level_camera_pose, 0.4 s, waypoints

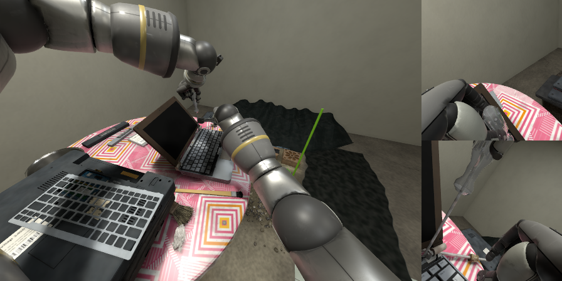R 19 321 542, -12 90 41, 4 -41 91, 7, tips 13 25 105, 13 53 106, 6 37 62, -8 34 55, -18 33 50. L -63 207 522, 18 92 34, 82 5 -57, 7, tips 13 -25 104, 13 -51 105, 5 -38 52, -9 -36 47, -18 -35 43. Camera 386, 0 61 79, 100 0 0
R505580385488590541504459591007t500500500i500500500m500500500r500500500l500500500 L484552381518592534582505443007t500500500i500500500m500500500r500500500l500500500

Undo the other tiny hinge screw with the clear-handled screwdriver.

R505581386488590541504459591007t500501500 L484553380508593537596504471000t501480493i504521491r500501500l501501501
